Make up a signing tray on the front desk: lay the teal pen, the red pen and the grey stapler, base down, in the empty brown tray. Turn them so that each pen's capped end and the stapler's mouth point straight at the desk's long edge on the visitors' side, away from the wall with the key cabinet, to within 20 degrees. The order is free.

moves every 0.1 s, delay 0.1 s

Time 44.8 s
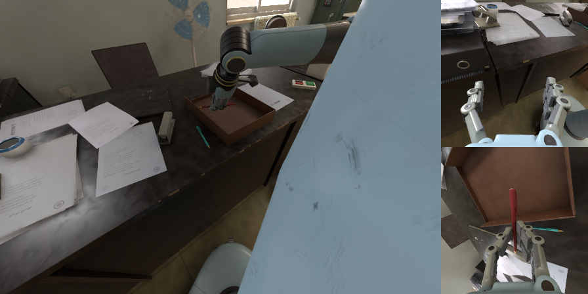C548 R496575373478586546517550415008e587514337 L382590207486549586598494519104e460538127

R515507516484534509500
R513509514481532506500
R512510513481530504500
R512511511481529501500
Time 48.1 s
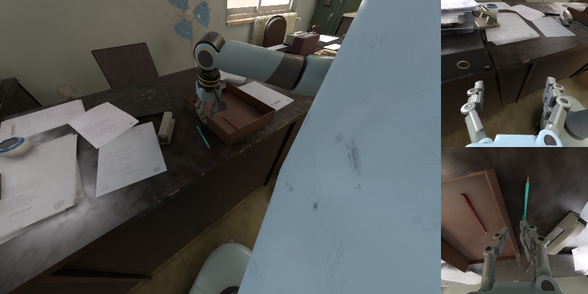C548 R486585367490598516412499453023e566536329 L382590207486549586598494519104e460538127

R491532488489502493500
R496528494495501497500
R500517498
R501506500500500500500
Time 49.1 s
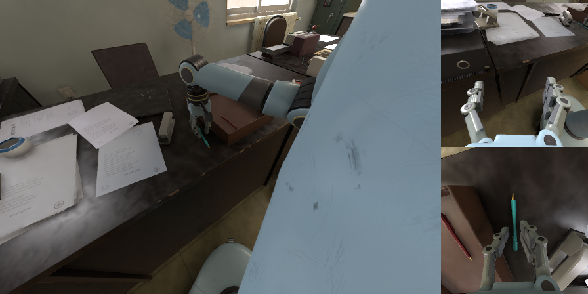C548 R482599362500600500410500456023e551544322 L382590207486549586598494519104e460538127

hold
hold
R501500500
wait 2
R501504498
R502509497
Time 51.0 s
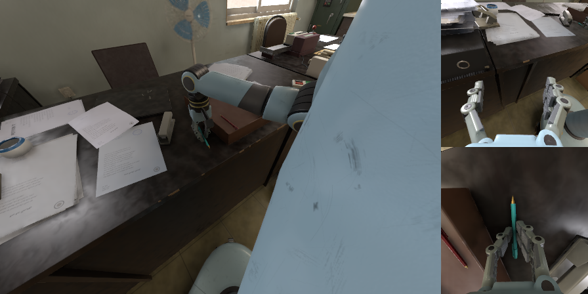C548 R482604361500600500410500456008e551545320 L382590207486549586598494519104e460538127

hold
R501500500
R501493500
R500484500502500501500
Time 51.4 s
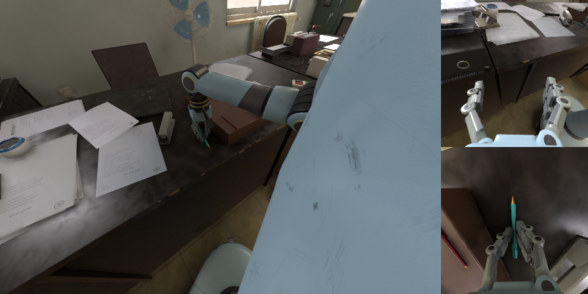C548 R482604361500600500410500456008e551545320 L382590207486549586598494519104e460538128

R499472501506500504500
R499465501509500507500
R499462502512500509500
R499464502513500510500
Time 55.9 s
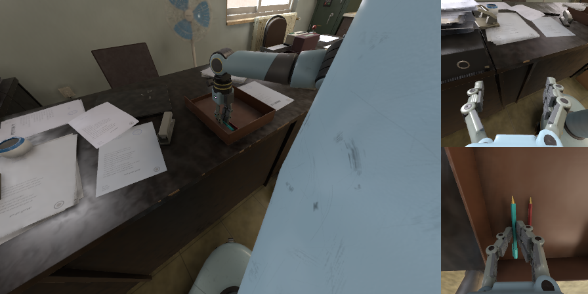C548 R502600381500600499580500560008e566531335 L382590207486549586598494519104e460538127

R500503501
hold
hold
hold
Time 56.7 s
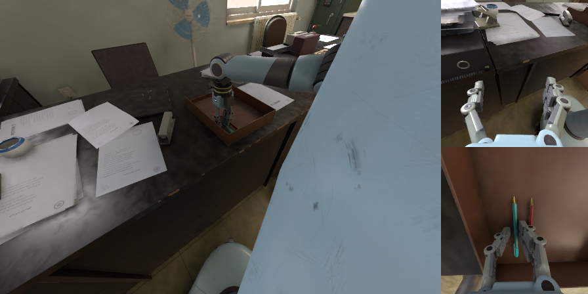C548 R502602381500600500580500560018e565532334 L382590207486549586598494519104e460538127

R494471500507501503500
R488464498511503505500
R480464496515505509500
R473471494516507511540
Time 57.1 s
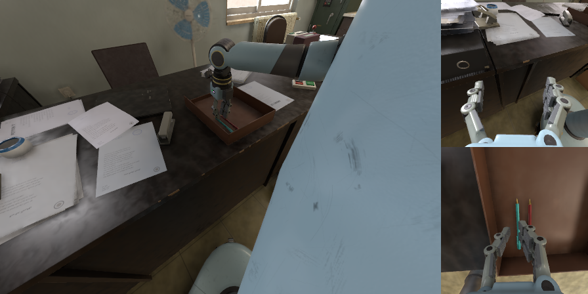C548 R499590381495599511581498558018e571527337 L382590207486549586598494519104e460538127

R464480492516509513540
R455486490514512514540
R447491488511514513540
R443495486508516512530
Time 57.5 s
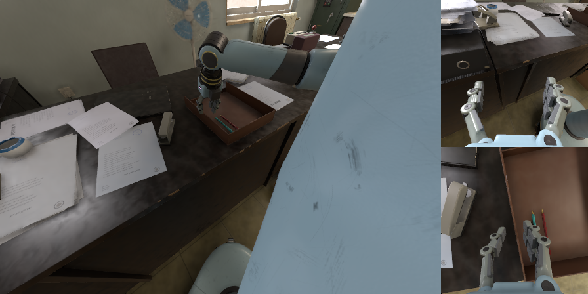C548 R481582377480592535590503544050e567536328 L382590207486549586598494519104e460538127

R440498485504517508500
R441500485501518504500
R443501484498518497500
R447502484496517492500
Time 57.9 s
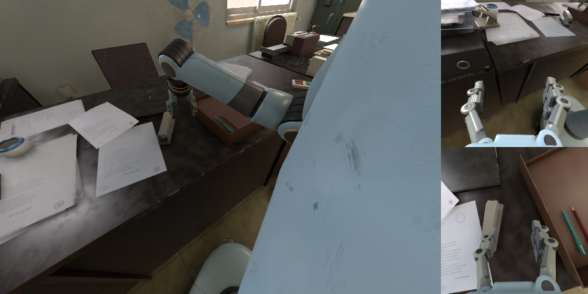C548 R461582371482589542597508524066e545548315 L382590207486549586598494519104e460538127

R455500486498513492500
R466499490501510496500
R482499494
R493500497501502500500
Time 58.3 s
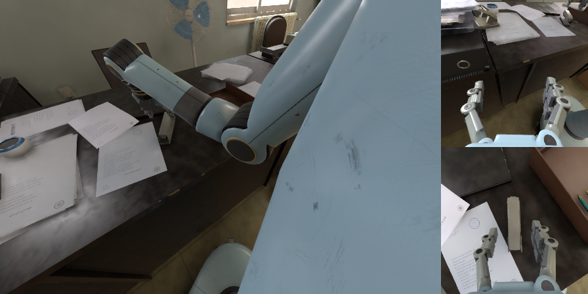C548 R445582366497591542600501507066e516548304 L382590207486549586598494519104e460538127

hold
R500500500
hold
R502503499
R504509497500499500500
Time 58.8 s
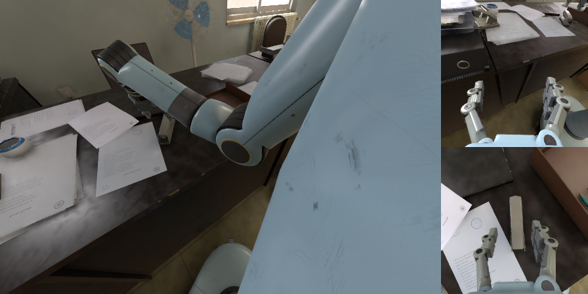C548 R444582366497591542600500506066e513548303 L382590207486549586598494519104e460538127

R504517496
R503524497
R502528498
R501530499
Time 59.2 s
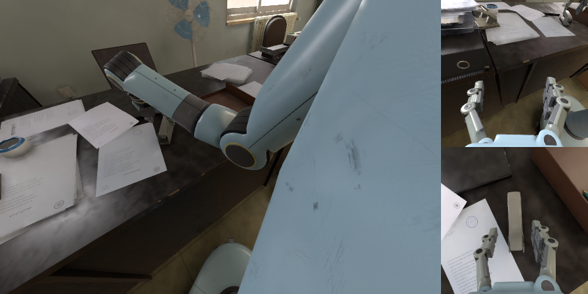C548 R445588365497591542600500507066e515549301 L382590207486549586598494519104e460538127

R501527499500499500500
R500523500
R500515500
hold
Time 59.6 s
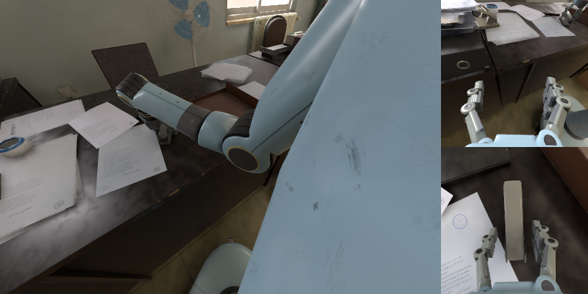C548 R445599365497591542600500508066e516549300 L382590207486549586598494519104e460538127

hold
hold
R501500500500500500460
R500500500500500500460
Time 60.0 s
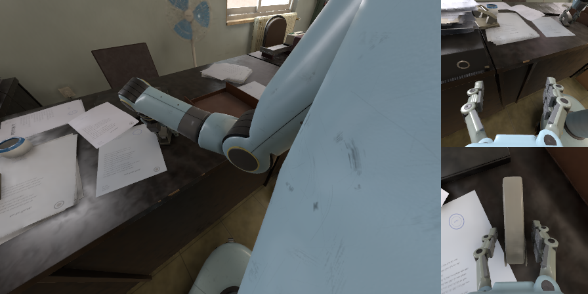C548 R445601365496591542600500508066e516549300 L382590207486549586598494519104e460538127

R500499500500500500460
R500499500500500500460
R500499500500500500460
hold
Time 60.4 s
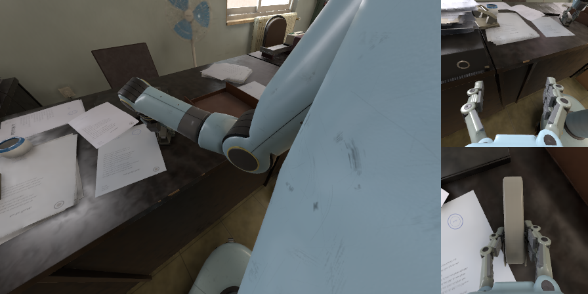C548 R445601365497591542600500508038e516549300 L382590207486549586598494519104e460538127

hold
hold
R500496500
R500490500
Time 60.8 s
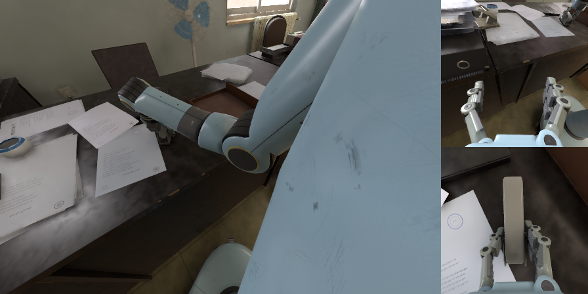C548 R445601365497591542600500508038e516549300 L382590207486549586598494519104e460538127

R500477500
R500462500
R500455500
R500459500
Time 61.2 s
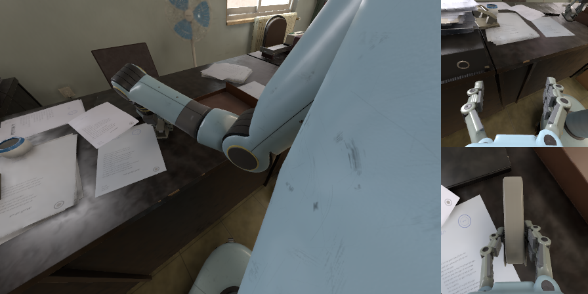C548 R445590364496591542600500508038e516549301 L382590207486549586598494519104e460538127

R500472500
R500486500
hold
R501499500
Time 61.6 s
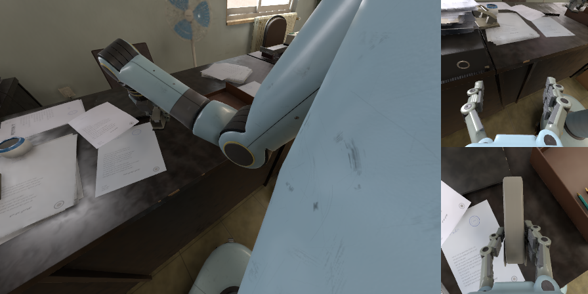C548 R445581364497591542600500508038e514548302 L382590207486549586598494519104e460538127

hold
R502498501500501500500
R508498504501508501500
R517496508503516503500
R526493512506524508500
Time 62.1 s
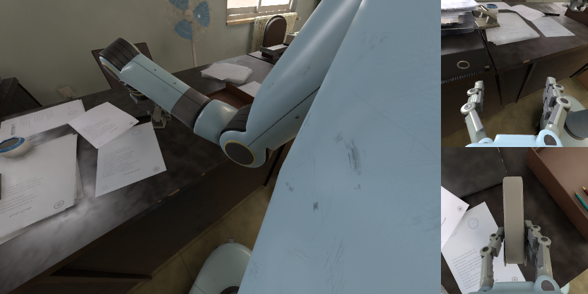C548 R447581366499590543600501501038e515548303 L382590207486549586598494519104e460538127

R532488516510530512500
R536487518511533515500
R538488518509535515500
R540492519504537511500
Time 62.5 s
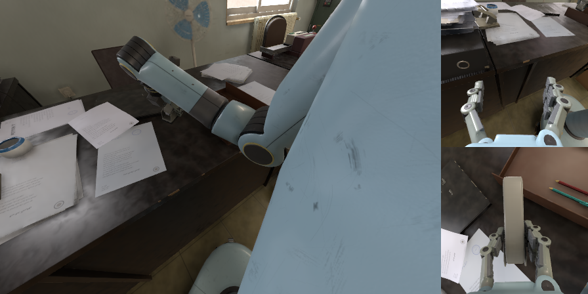C548 R460577372503585553591520462038e524550304 L382590207486549586598494519104e460538127

R542496519499539508500
R544499520496540506500
R545499519496540506500
R545499519496540507500
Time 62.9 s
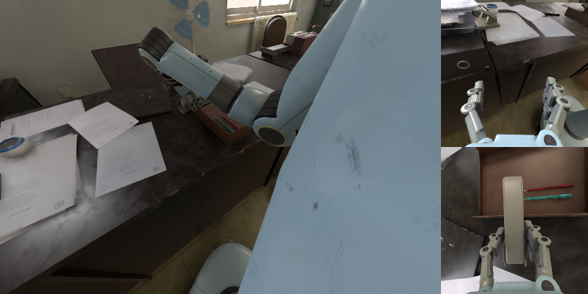C548 R476576380520587545556528422038e532548315 L382590207486549586598494519104e460538127

R544499518496540507500
R545499519496541507500
R544499519497541507500
R544499518497541507500
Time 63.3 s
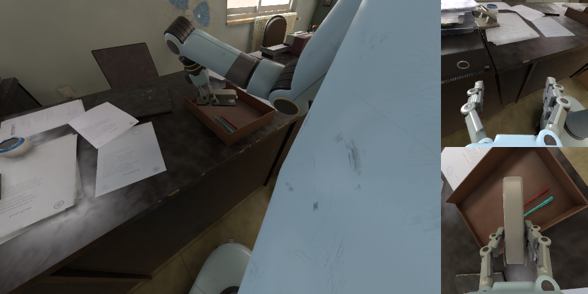C548 R494576387531592525502526403038e542539330 L382590207486549586598494519104e460538127

R543501518497540507500
R541506517494538506500
R538513515490536504500
R533521513486532501500
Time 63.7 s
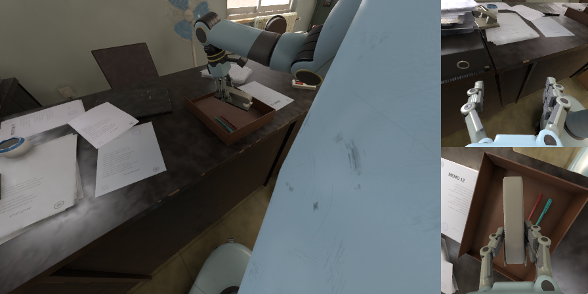C548 R513580395530595497445515418038e555525344 L382590207486549586598494519104e460538127

R527528512485527499500
R520534508486520499500
R514535505489514498500
R508530502494508499500
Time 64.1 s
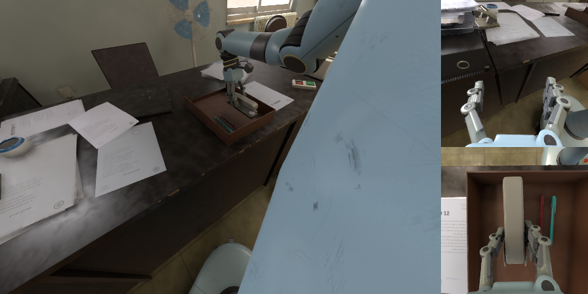C548 R521591399526592471423501436038e548523347 L382590207486549586598494519104e460538127

R503521500498503499500
R501512500
R499507500500499499518
R499503500
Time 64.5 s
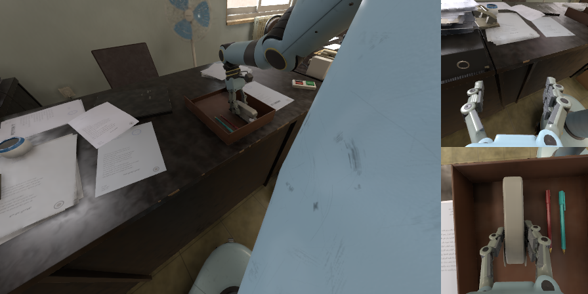C548 R523599399525591467420500440038e538521348 L382590207486549586598494519104e460538127

R499501500
hold
hold
hold
R499493500
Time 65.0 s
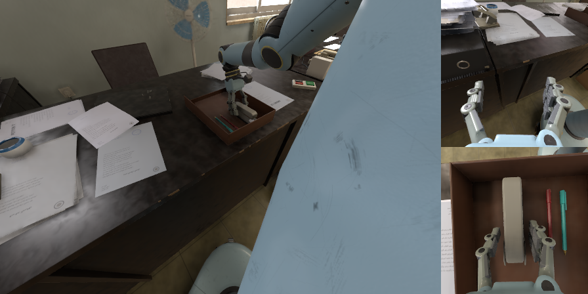C548 R522599399526591466420500440056e536521349 L382590207486549586598494519104e460538127

R499485500500500501500
R500470500501500501500
R501457498502500501500
R502448492504500501500
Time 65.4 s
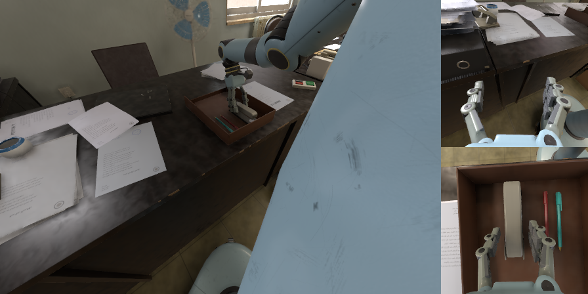C548 R522594399525591467420500440056e541521348 L382590207486549586598494519104e460538127

R503447482505500501540
R506455468506500501540
R507466459507500501540
R507479458505500501540
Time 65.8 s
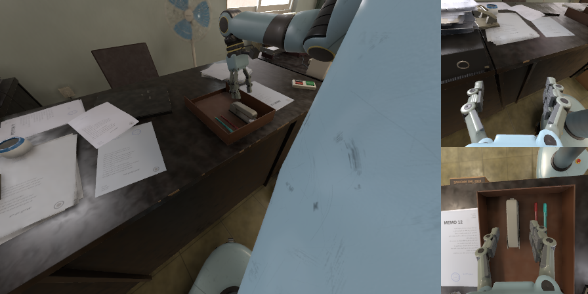C548 R523574393524594475420505440064e564515349 L382590207486549586598494519104e460538127

R504488466503500501500
R502495480
R500499493499501501500
hold
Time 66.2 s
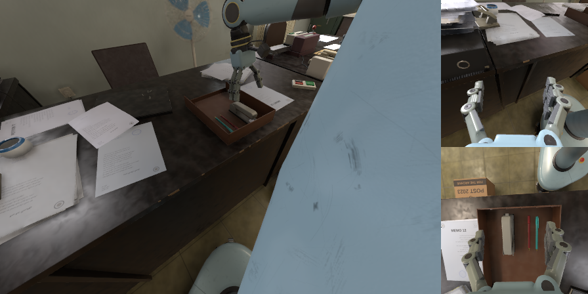C548 R526568380524595482421509440104e580496352 L382590207486549586598494519104e460538127

hold
R500499500
hold
hold
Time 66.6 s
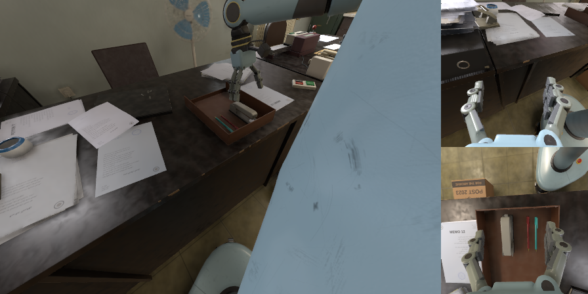C548 R525568380523595481420507440104e580496352 L382590207486549586598494519104e460538127

hold
hold
hold
hold
